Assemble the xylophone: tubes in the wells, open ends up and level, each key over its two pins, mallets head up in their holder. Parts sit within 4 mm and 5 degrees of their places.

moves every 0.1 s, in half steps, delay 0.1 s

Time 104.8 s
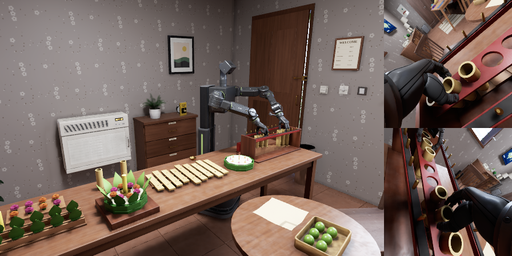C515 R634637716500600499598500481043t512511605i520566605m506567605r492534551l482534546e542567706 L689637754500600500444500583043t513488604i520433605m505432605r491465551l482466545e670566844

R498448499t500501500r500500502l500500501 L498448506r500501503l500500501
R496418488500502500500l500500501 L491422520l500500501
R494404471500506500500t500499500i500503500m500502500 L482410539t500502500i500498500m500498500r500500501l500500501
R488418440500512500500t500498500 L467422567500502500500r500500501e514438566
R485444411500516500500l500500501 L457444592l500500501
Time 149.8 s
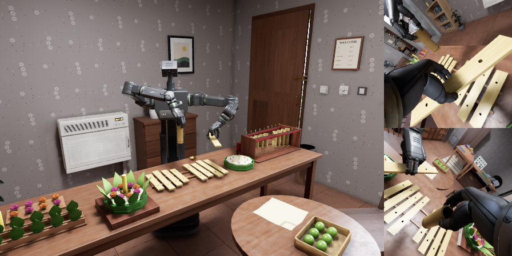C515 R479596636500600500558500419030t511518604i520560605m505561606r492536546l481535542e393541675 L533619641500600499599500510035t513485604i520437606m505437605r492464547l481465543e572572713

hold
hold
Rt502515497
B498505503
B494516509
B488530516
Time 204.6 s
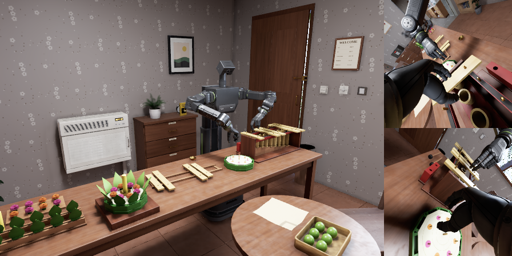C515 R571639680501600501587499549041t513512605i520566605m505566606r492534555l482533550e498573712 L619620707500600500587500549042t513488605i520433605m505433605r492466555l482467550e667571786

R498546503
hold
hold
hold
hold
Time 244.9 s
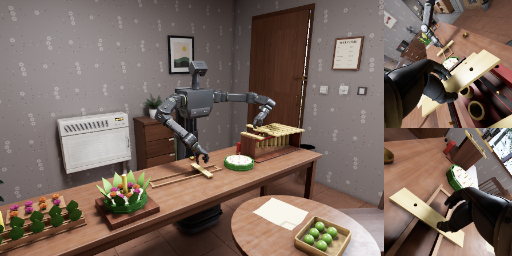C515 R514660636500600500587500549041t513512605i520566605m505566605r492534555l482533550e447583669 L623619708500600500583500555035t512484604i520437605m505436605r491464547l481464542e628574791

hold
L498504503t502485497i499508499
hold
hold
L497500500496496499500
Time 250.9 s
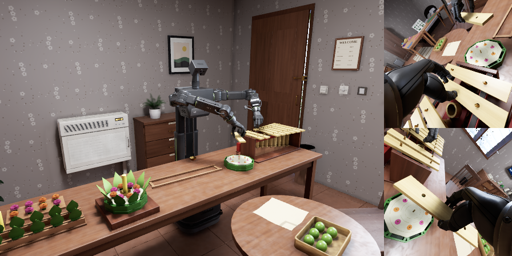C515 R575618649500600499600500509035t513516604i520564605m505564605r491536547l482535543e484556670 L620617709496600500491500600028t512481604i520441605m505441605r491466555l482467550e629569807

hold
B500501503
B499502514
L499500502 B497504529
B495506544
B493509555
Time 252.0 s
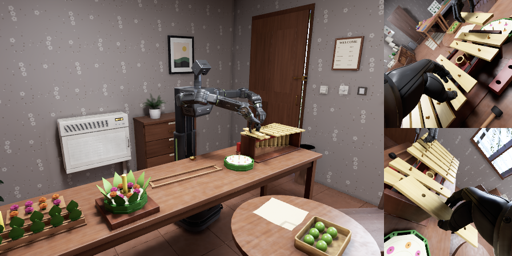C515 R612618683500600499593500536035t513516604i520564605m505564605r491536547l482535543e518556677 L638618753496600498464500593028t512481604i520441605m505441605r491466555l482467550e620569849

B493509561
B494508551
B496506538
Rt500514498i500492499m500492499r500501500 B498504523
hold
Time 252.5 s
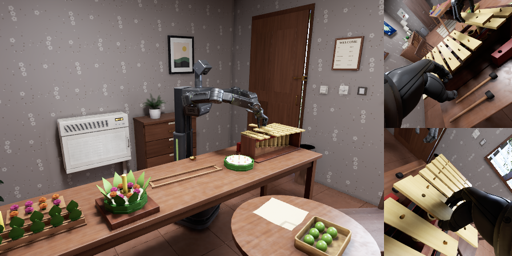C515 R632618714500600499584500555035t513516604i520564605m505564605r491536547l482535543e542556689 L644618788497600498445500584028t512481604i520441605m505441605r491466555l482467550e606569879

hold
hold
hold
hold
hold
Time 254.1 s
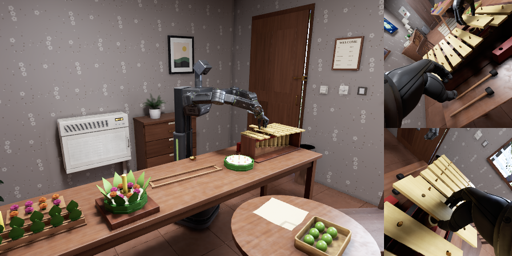C515 R634623716499600501583500556035t513515604i520563605m504563605r491536547l482535543e545558690 L644617790497600498444500583028t512481604i520441605m505441605r491466555l482467550e605569881

hold
hold
hold
R498500499500500497500
R498502499501500496500
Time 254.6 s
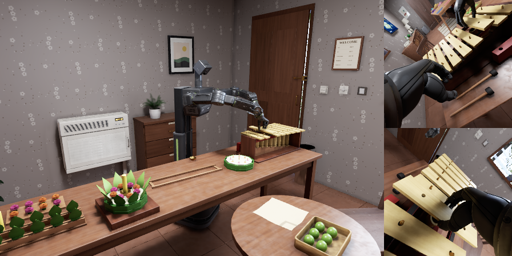C515 R633624716499600501583500556035t513515604i520563605m504563605r491536547l482535543e545560690 L644617790497600498444500583028t512481604i520441605m505441605r491466555l482467550e605569881

R498508499
R497512500500500497500
R497516500
R496516502
R497510500
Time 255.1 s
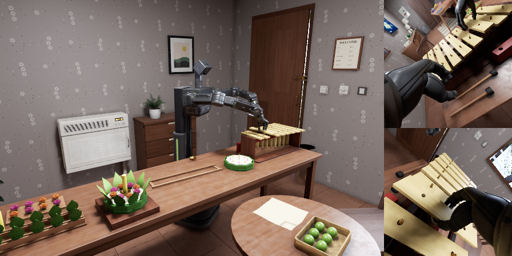C515 R634627716501600501583498556035t513515604i520563605m504563605r491536547l482535543e545561690 L644617790497600498444500583028t512481604i520441605m505441605r491466555l482467550e605569881

R497504500
hold
hold
R496510499 L497524500
R496522499t500511498i499494499m500495499 L497554500
R497522500t500504500i500498500m500498500 L498590499
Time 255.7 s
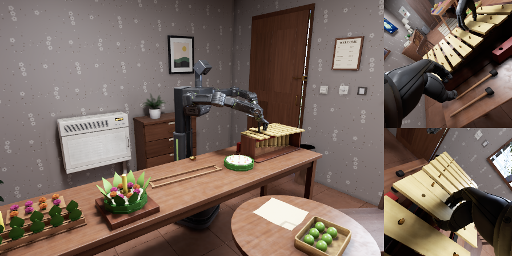C515 R634628716501600501583498556035t513515604i520563605m504563605r491536547l482535543e545562690 L644618790497600498444500583028t512481604i520441605m505441605r491466555l482467550e605569881

R497512500t500499500i500501500m500501500 L498612499
Rt500499500i500502500m500502500 L497624500
Rt500499500i500502500m500503500 L499628502
Rt500499500i500502500m500503500 L499630502e510546473
R497498500 L499624502e510544468
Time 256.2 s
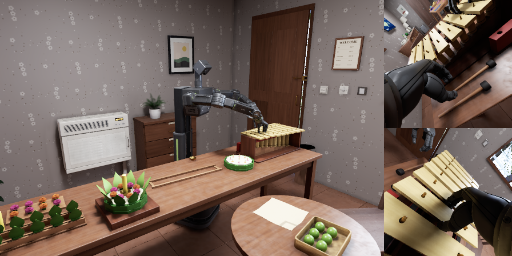C515 R634631716502600501583498556039t513513605i520565605m505564605r491536547l482535543e545564690 L644642790496600498444500583028t512481604i520441605m505441605r491466555l482467550e606578878

R494480498t500499500m500503501 L497606500
R485458494m500503501e487468494 L496582499
R454448475i500501500r500500501l500500501 L497546500
R420450458m500500499r500500503l500499503 L494520501
R394458442m500499500r500498505
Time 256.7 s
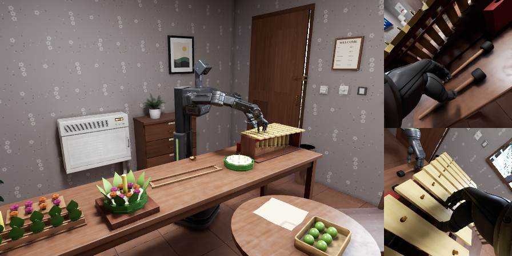C515 R632626715502600500583498556042t513512605i520566605m505567606r491536547l482535543e542560688 L644664790496600498444500583028t512481604i520441605m505441605r491466555l482467550e607586873

R386460436r500497504l501499504e395472441
R385462434t500501500m501500500r500498504l501499503e389474449
R386462436r500499504l501499503
R385462438r500500503
R385462438
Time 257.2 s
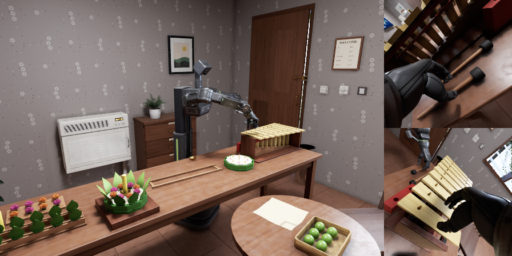C515 R608617701502600500583498556042t513512605i520567605m505566605r491533554l482533548e519552675 L644665790497600498444500583028t512481604i520441605m505441605r491466555l482467550e607586873

R384460435l500500501e382508476
R386462436e384512484
R386462436e385528490
R389464439
R405468447
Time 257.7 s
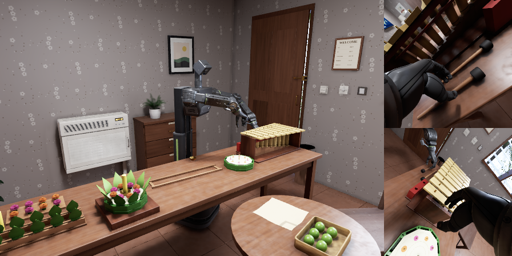C515 R586610688502600501583498556042t513512605i520567605m506567605r492534555l482533550e492555669 L644664790497600498444500583028t512481604i520441605m505441605r491466555l482467550e607586873

R426476460
R453484477
hold
hold
hold
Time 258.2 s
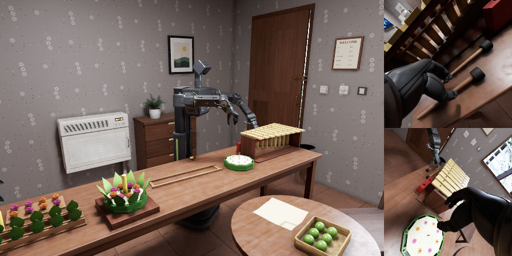C515 R570604679502600501583498556042t513512605i520567605m506567605r492534555l482533550e477560670 L644664790497600498444500583028t512481604i520441605m505441605r491466555l482467550e607586872

hold
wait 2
L500498503
R500498503
hold
hold
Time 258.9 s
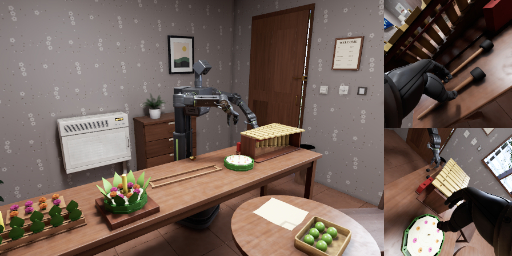C515 R569604678502600501583498556042t513512605i520567605m506567605r492534555l482533550e477560670 L644664790497600498444500583028t512481604i520441605m505441605r491466555l482467550e607586872

hold
L499508502500502500500
L499520502
L499530502
L499532502
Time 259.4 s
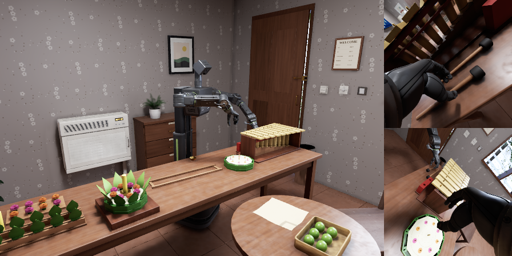C515 R570604679501600501583498556042t513512605i520567605m506567605r492534555l482533550e477560670 L644666791497600498445500583028t512481604i520441605m505441605r491466555l482467550e607586872

L497532500
L497530500
L497520500
hold
hold
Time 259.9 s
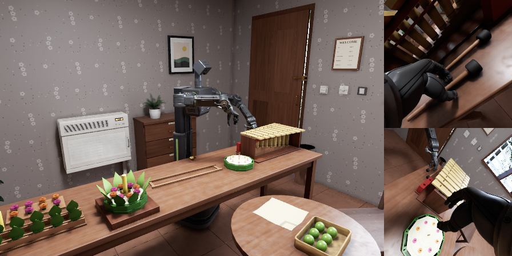C515 R570604679501600501583498556042t513512605i520567605m506567605r492534555l482533550e477560670 L644673791497600498445500583028t512481604i520441605m505441605r491466555l482467550e607590870

Lt500497500i500503500m500502500
Lt500495500i500505500m500505500
Li500505500
Lt500496500i500505500m500505500
Lt500496500i500505500m500505500
Lt500496500i500505500m500505500
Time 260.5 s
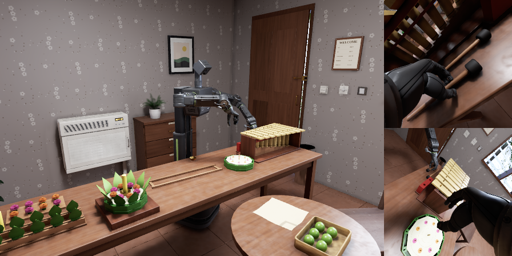C515 R570604679501600501583498556042t513512605i520567605m506567605r492534555l482533550e477560670 L644673791497600498445500583018t513476604i520446605m505446605r491466555l482467550e607590870

Lt500496500i500506500m500505500
Lt500496500i500506500m500505500
Lt500501500m500505500
Lt500495499i499502499m500501499
Lt501490497i499503498m500502498r500500498l500500498
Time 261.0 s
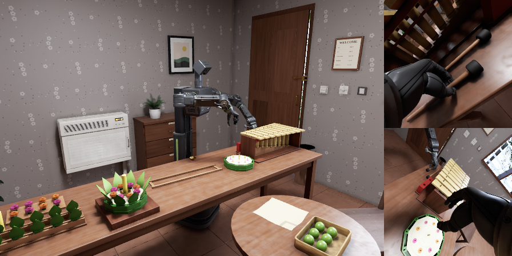C515 R570604679501600501583498556042t513512605i520567605m506567605r492534555l482533550e477560670 L644673791497600498445500583009t513474605i520452606m505452606r491466555l482467550e607590870

Li499502498m500501498l501500498
L499494502t501490497i499504498m500504498r500500497
L499474502i499505499l501500498
L498446499497500500500r500500498
L495412497494498501500r500500498l500500498
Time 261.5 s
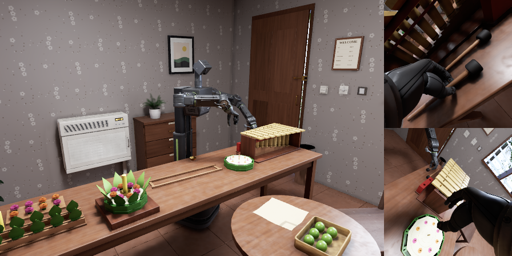C515 R570604679501600501583498556042t513512605i520567605m506567605r492534555l482533550e477560670 L644672791497600498445500583008t513472604i520452605m506451605r491466553l483467548e607590870

L490388490490494503500
L479378481481488506500r500500498l500500498
L469384471473482510500e489466534
L463402462468476511500
L460420460465474512500
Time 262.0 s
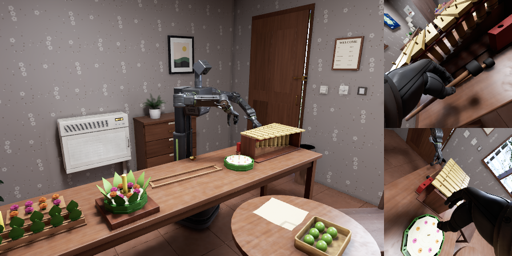C515 R570604679501600501583498556042t513512605i520567605m506567605r492534555l482533550e477560670 L642652788495599490441505580008t513472604i520452606m506451605r492466550l482467545e605582878

L458440458462472512500r500499499l500499499
L458452458459474513500
L457460457459474513500
L457466457462474512500
L457470457462472512500
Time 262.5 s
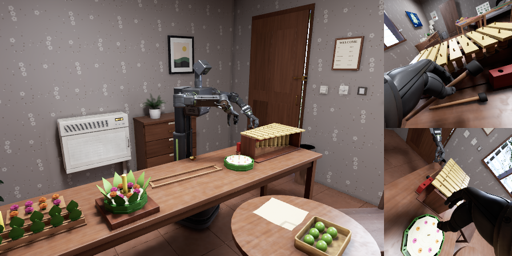C515 R570604679501600501583498556042t513512605i520567605m506567605r492534555l482533550e477560670 L633635777492591459424521561008t513472604i520452606m506451605r492466549l482466544e603584881

L458472456462472512500m499504499r500499499l500499500
L458470456461472514500
L457470457461472514500
L457470457460472511500
L457472457460472511500e485570465
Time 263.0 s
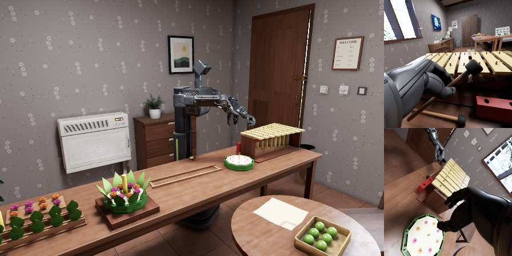C515 R570604679501600501583498556042t513512605i520567605m506567605r492534555l482533550e477560670 L624628766495575434411527537008t513472604i520452606m505451606r492465548l482465544e600596879

L458472456460472511500e484572457
L456472454460474511500
L455472456462474512500
L455470456462472512500
L455470456462472512500
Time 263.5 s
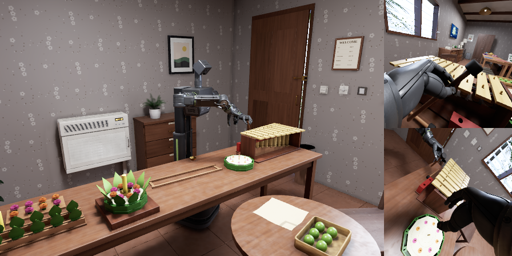C515 R570604679501600501583498556042t513512605i520567605m506567605r492534555l482533550e477560670 L615622755505552415404526510008t513472604i520452606m505451606r492465548l482465544e596612869

L455470456460472511500e457580418
L456472454460472511500
L455472453460472511500e433578408
L455472453462474512500e404582403
L455472453462474512500e384578401
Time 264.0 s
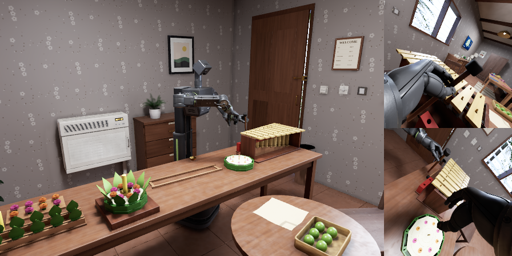C515 R570604678501600501583498556042t513512605i520567605m506567605r492534555l482533550e477560670 L606614744521527406403516483008t513472604i520452606m505451606r492465548l482465544e586630852

L456472454462472512500e387560400
L457478457463472511500e390542405
L467500467473480508500e406528436
L479526481482488505500
L492528494
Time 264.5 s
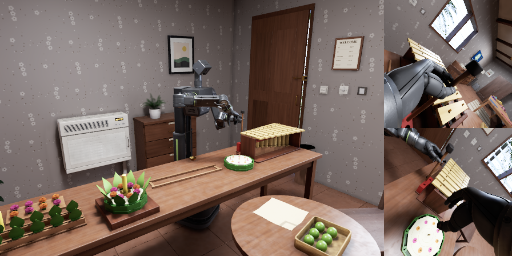C515 R569604678502600501583498556042t513512605i520567605m506567605r492534555l482533550e477560670 L598609734539504408408500461008t513472604i520452606m505451606r492465548l482465544e562643831

hold
L498504503
hold
hold
L500506503
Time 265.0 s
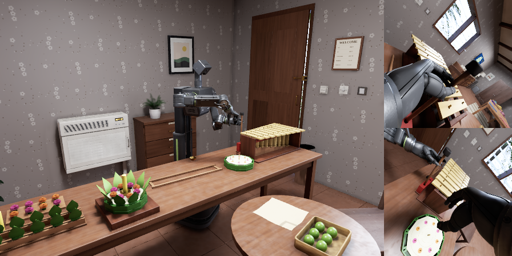C515 R570604679501600501583498556042t513512605i520567605m506567605r492534555l482533550e478560670 L597613733540501409409498460008t513472604i520452606m505451606r492465548l482465544e558644831

L502512504
L502516504
L500516503
hold
hold
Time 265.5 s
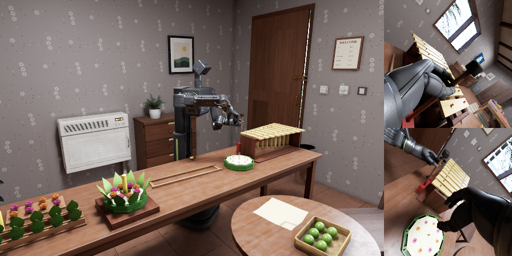C515 R570604678501600501583498556042t513512605i520567605m506567605r492534555l482533550e478560670 L597615733540501409409498460008t513472604i520452606m505451606r492465548l482465544e558644832

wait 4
L499500504
hold
hold
L500498503
hold
hold
L498522503t501492498i499506498m500505498
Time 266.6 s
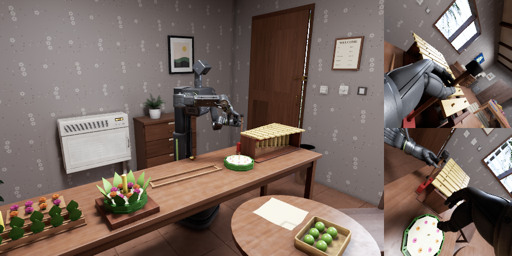C515 R570604678502600501583498556042t513512605i520567605m506567605r492534555l482533550e478560670 L597616733540501409409498460008t513472604i520452606m505451606r492465548l482465544e558644832

L498548503
L498570503
L498576503e496502517
L498564503
L498546503t501494499i500503499m500503499
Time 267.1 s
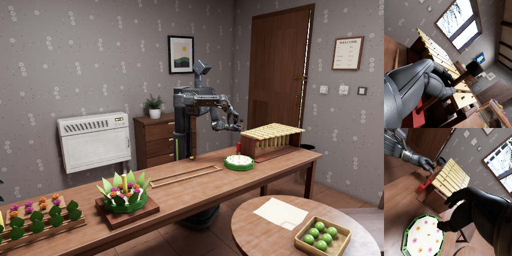C515 R570604678502600501583498556042t513512605i520567605m506567605r491534555l482533550e478560670 L597628733541501409409498459008t512473605i520452606m505452605r492465548l482465544e556645835

Lt500498500i500501500m500501500
L498508503t500501500i500499500m500499500
Li500498500m500499500
L500500503t500502500i500498500m500498500
Lt500502500i500497500m500497500
hold
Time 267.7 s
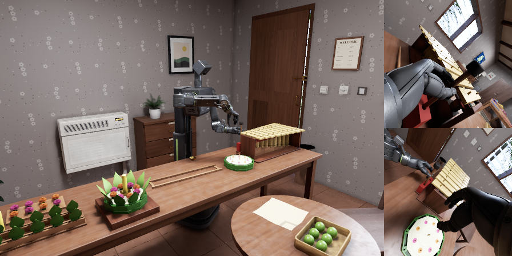C515 R570604678502600501583498556042t513512605i520567605m506567605r492534555l482533550e478560670 L597633733540501409409498460011t512474605i520451606m505450606r492465548l482465544e556645836

Lt500500499i500497500r500501502l500500501
Lt500499500r500501504l500500502
Lr500501503l501502504
Lt500499500l500501503
Lr500500502
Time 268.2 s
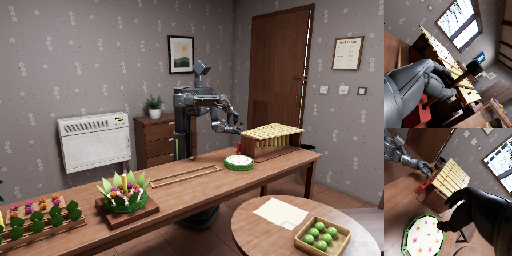C515 R570604678502600501583498556042t513512605i520567605m506567605r492534555l482533550e478560670 L597633733540501409409498460015t512475605i520447606m505448606r492466551l482466546e556645836

Ll500500501
Ll500500501
Lt500502500i500499500m500498500r500500502
Lt500506500i500494500m500494500l500500501
Lr500500502l501501502
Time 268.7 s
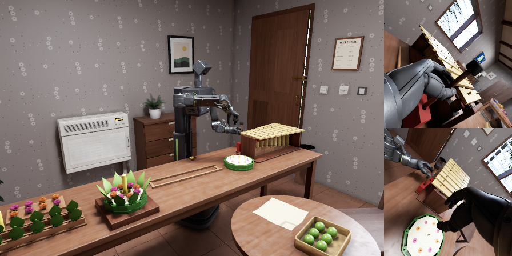C515 R570604678502600501583498556042t513512605i520567605m506567605r492534555l482533550e478560670 L597633733540501409409498460014t512474605i520447606m505448606r492466553l482466548e556645836

hold
hold
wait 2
Li500500499
L497498508
L489498526
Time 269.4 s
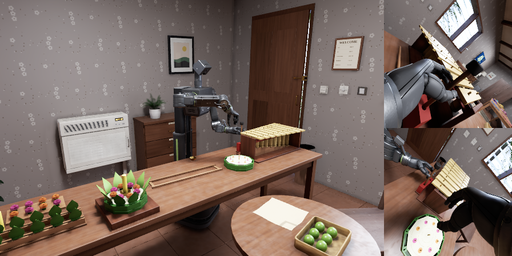C515 R570604678502600501583498556042t513512605i520567605m506567605r492534555l482533550e478560670 L597633733540501409409498460026t512480605i520441606m505442606r492466555l482467550e556645836

L479498547
L473498562498500499500
L475500563500500497500
L490502549508506496500
L507508535516512494500e530488548
